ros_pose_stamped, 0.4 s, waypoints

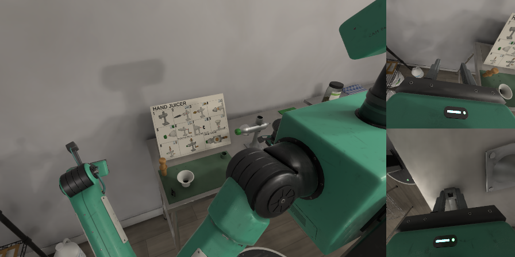R 437 -199 8, 0 0 -100, 99 -11 0, 26. L 483 623 248, 82 -2 -57, -3 -100 0, 51. Base. Camera -122 471 796, 74 -29 -60, -37 -93 -1
right_pose: {position: {x: 0.4368, y: -0.1987, z: 0.0083}, orientation: {x: 0.744, y: 0.668, z: 0.002, w: 0.001}}
right_gripper: {position: 0.0258}
left_pose: {position: {x: 0.4827, y: 0.6228, z: 0.2476}, orientation: {x: 0.886, y: -0.011, z: 0.464, w: 0.007}}
left_gripper: {position: 0.0508}
base: {forward: 0.0000, left: 0.0000, turn_left: 0.000}

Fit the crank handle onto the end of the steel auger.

right_pose: {position: {x: 0.4693, y: -0.2253, z: 0.1435}, orientation: {x: 0.776, y: 0.592, z: 0.126, w: -0.175}}
right_gripper: {position: 0.0125}
left_pose: {position: {x: 0.4830, y: 0.6223, z: 0.2478}, orientation: {x: 0.886, y: -0.011, z: 0.463, w: 0.007}}
